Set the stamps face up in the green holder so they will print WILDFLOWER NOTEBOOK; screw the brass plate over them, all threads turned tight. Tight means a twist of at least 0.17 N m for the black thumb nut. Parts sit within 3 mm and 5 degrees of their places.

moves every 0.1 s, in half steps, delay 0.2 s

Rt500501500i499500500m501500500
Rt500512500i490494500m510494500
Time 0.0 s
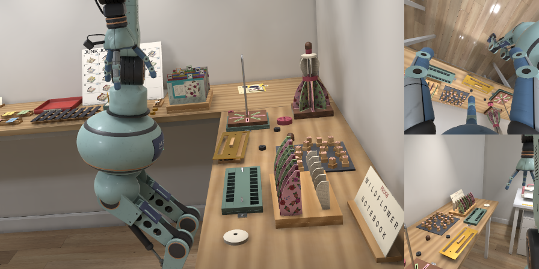C519 R433575613500600500517500599142t500418647i571541647m429541647e435498698

hold
Rt500511499i491495499m509495499
Rt500507499i491495499m509495499
Rt500506500i490495500m510495500
Rt500505500i490494500m510494500
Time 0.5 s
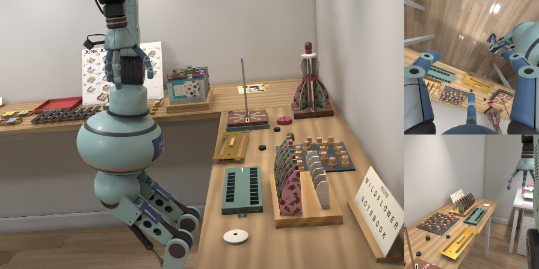C519 R433575613500600500517500599124t500430647i561535647m439535647e435498698

Rt500506500i489494500m511494500
Rt500507500i490494500m510494500
Rt500508500i490494500m510494500
Rt500508500i490494500m510494500
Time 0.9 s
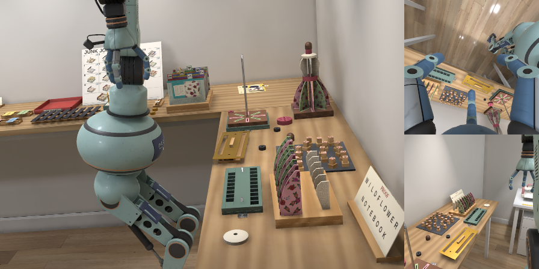C519 R433575613500600500517500599102t500437647i549529647m451529647e435498698

Rt500508500i490494500m510494500
Rt500509500i490494500m510494500 B500499500
Rt500509500i490494500m510494500 B501496500
Rt500512500i490494500m510494500 B502491500
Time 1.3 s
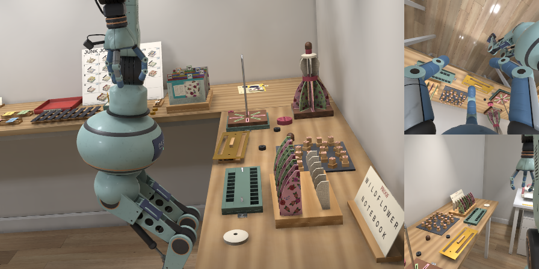C519 R433575613500600500517500599077t500447646i538522647m462522647e435498698

Rt500512500i489494500m511494500 B502486500
Rt500512500i489494500m511494500 B503482500
Rt500512500i494496500m506496500 B504478500
R501500498t500512500i495497500m505497500 B505475500
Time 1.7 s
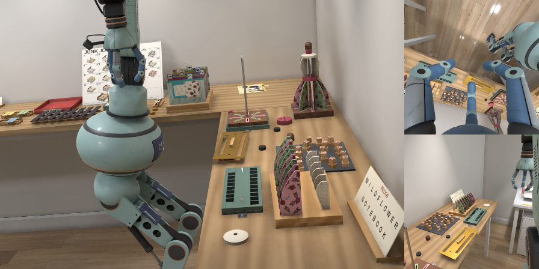C519 R433575610500600499517501599055t500458647i528516647m472516647e435498694

Rt500512500i497498500m503498500 B505472500
Rt500503499i494497498m506497498 B505468500
Rt500511495i482490491m518490491 B506466500
Rt500504499i495497498m505497498 B506464500
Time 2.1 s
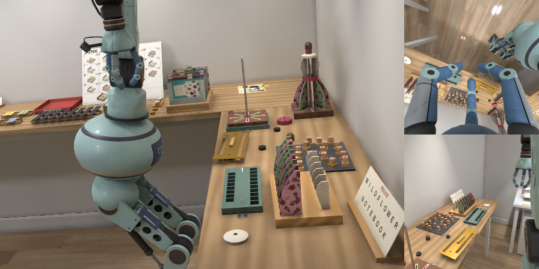C519 R433575598500600500517500599030t500475647i519511647m481511647e435498684

Rt500512496i488493494m512493494 B507463500
Rt500498503i509505505m491505505 B507462500
Ri509505504m491505504 B507463500
Rt500495503 B506463500
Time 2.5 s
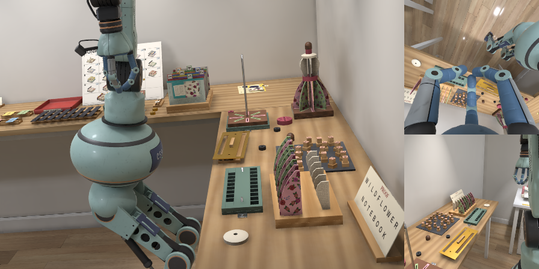C519 R433575583500600500517501599009t500483644i508505642m492505642e435498668

B506464500
B506465500
B506468500
B505470499
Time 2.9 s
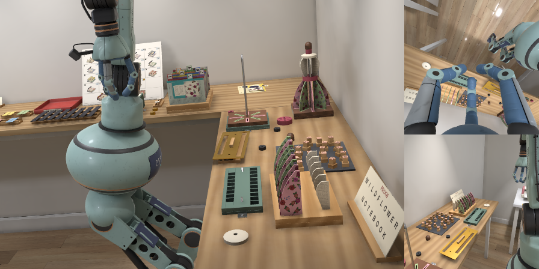C519 R433575566500600500517500599022t500480646i517509646m483509646e435498652

B505474499
B504477500
B503481501
B503485500
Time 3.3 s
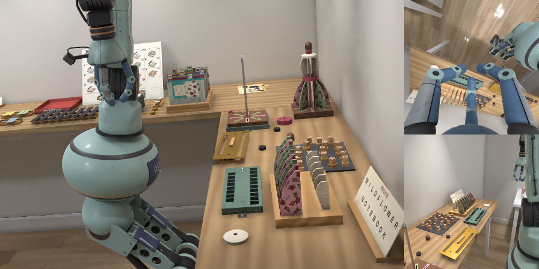C519 R433575554500600500517500599023t500480646i517510646m483510646e435498638

B502490500
B501495500
hold
hold
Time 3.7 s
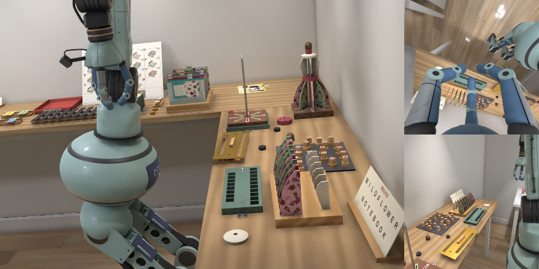C519 R433575546500600500517500599023t500480646i517510646m483510646e435498631

hold
hold
R519500508500508500500
R545500518500520500500
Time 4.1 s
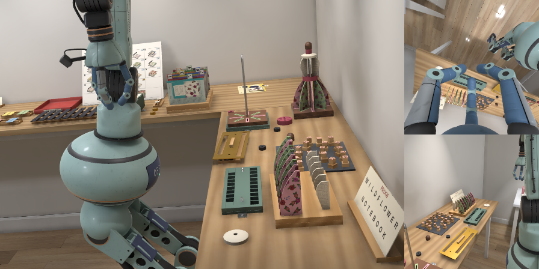C519 R433575546500600500517500599023t500480646i517510646m483510646e435498631

R579500533500536500500
R606500544500548500500
R619500550500554500500
R624498551501556498500
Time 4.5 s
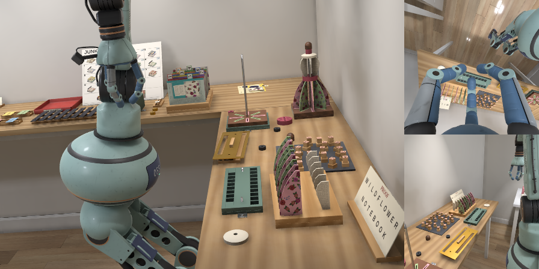C519 R440575548499600500527501596023t500480646i517510646m483510646e437498635

R624500551501556498500
R622502549501556498500
R624506551501556498500
R625512552500556497500
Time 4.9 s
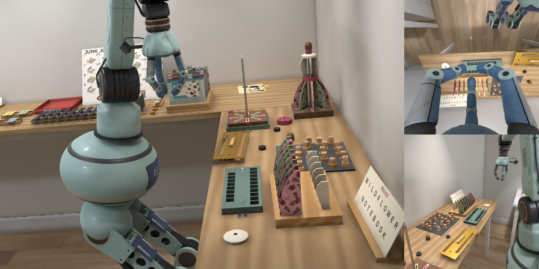C519 R469575560499600499566501575023t500480646i517510646m483510646e440497640

R622530552500556497500
R622548549501558498500
R625560549503558497500
R622560549501556496500
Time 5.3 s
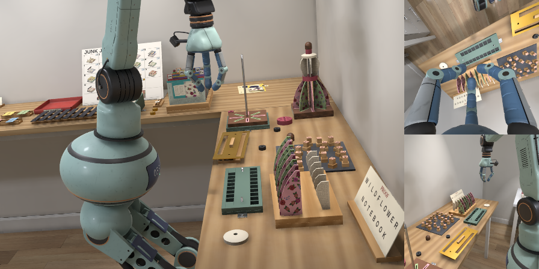C519 R495578571499600499591502542023t500480646i517510646m483510646e444498639

R622562552501556498500
R625562552501556498500
R625562549500556497500
R625562549500556497500
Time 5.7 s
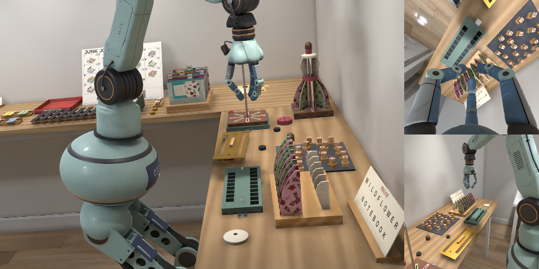C519 R518589581499600500600501505023t500480646i517510646m483510646e457504634

R622562549501556498500
R613562548501552498500
R588552535500540497500
R559538522500526497500
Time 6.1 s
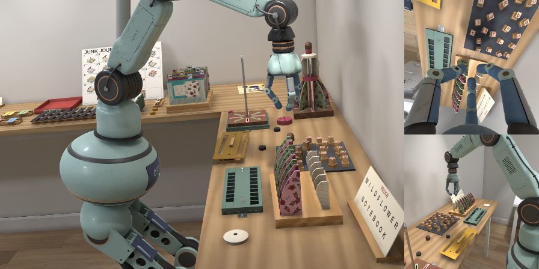C519 R545602591499600500593501464024t500480646i517510646m483510646e475516630

R528520510500514497500
R509508502
R501500498
hold
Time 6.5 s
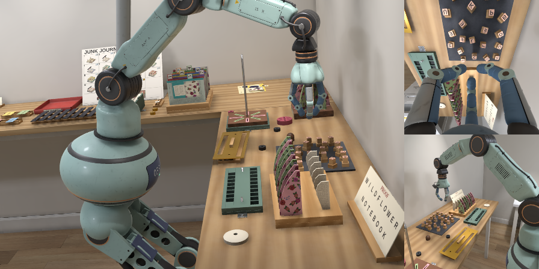C519 R562612598499600500580501440024t500480646i517510646m483510646e485525630

R501500506
R505500542
R508500579
R509500600
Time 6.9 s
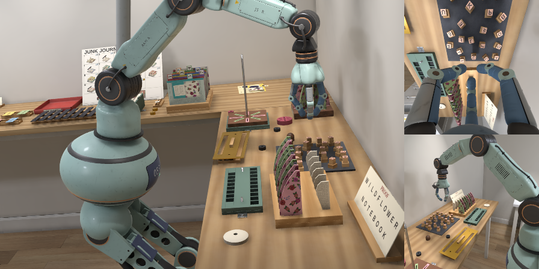C519 R562612599500600500580500440024t500480646i517510646m483510646e485525630

R510500596
R506500559
R502500517
hold
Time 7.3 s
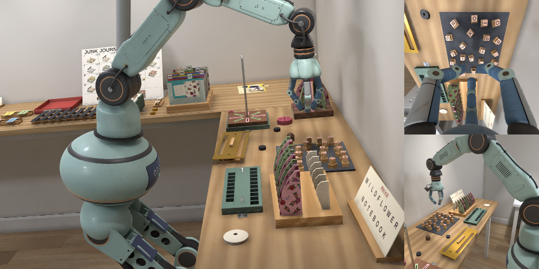C519 R564612618500600499580499440024t500480646i517510646m483510646e485522638

hold
R501518511500492500500
R504536524500480500500
R509550540500466500500
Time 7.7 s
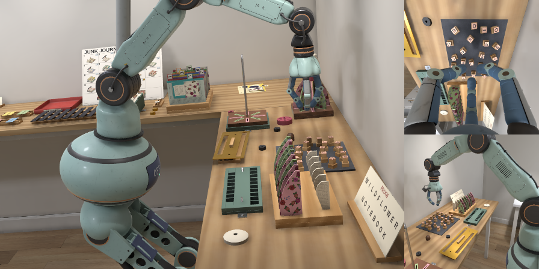C519 R564612620500600500580500440024t500480646i517510646m483510646e485522639

R510558554500454500500
R511560563500448500500
R511560563500448500500
R510558549501458498500
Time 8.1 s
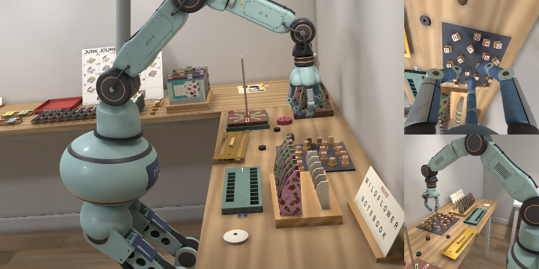C519 R566622628500600500592500461024t500480646i517510646m483510646e488525642

R506556533501472498500
R503548518500484500500
R501536506
R500520500
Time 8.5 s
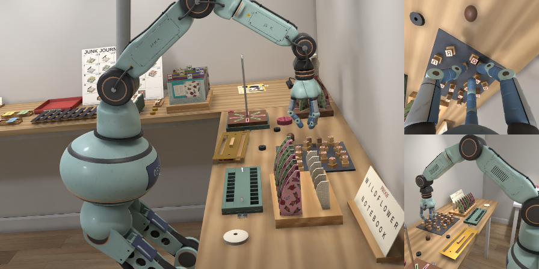C519 R568633638500600500599500489024t500480646i517510646m483510646e493530646

hold
hold
R500512500
R500526500500502500500
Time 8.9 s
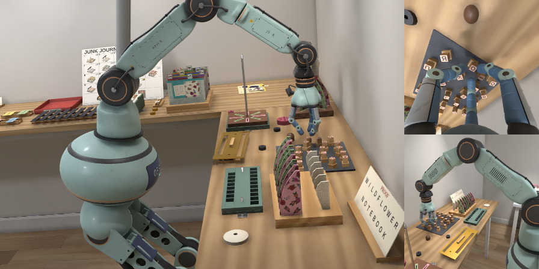C519 R568640639500600500600500494024t500480646i517510646m483510646e495532646

R500528500
R500520500
R499510502
hold
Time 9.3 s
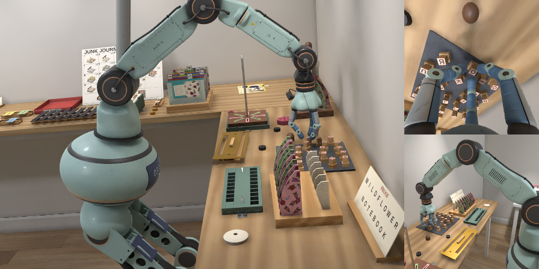C519 R568644639500600500600500493024t500480646i517510646m483510646e496534646

R500500500
hold
Rt500508500i495497500m505497500
hold
Ri495497500m505497500
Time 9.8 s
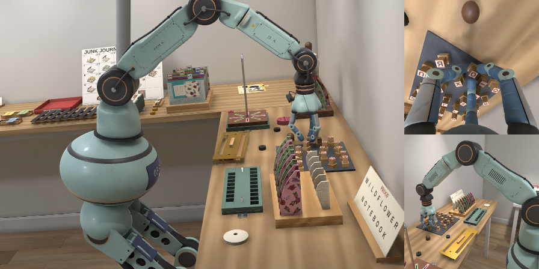C519 R568645640500600500600500493023t500480646i517510646m483510646e497534646

hold
Ri495498500m504498500
Ri493498499m506498499
Ri492497498m508498498
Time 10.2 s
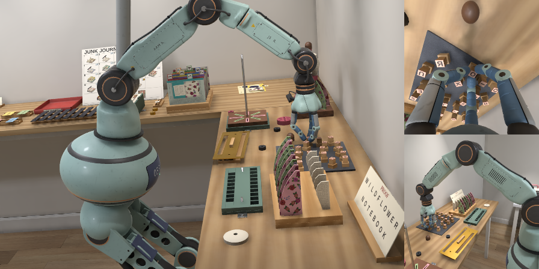C519 R568645640500600500600500493013t500488646i514507647m486507647e497534646

Ri491497497m509498497
Ri490498495m510498495
Ri490499494m511498494
hold
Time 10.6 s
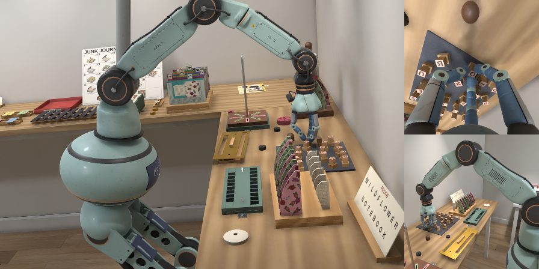C519 R568645640500600500600500493011t500488647i513506648m487507648e497534646

hold
hold
R500486500
R498470499
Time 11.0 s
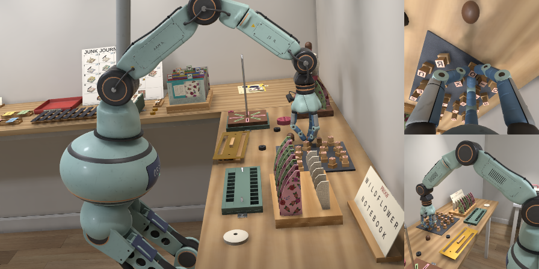C519 R568645640500600500600500493011t500488647i513507647m488506647e497534646

R497456497500498500500
R489454491502494501500
R466464472500484500500
R441482450500470500500
